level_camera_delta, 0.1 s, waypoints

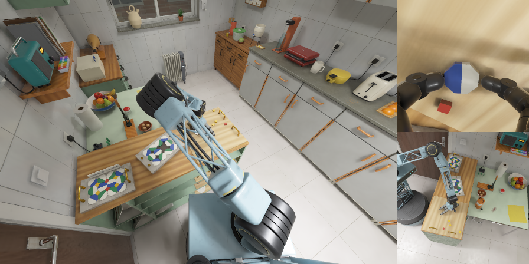R -4 886 695, 0 100 0, 87 0 -49, 53, tips 0 -39 162, 30 125 157, 0 37 164, -30 124 158. Base. Camera 908, 0 79 62, 100 0 0

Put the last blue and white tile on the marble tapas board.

R500500500500498500499t500501498i500500500m500499499r500501500 B500500500
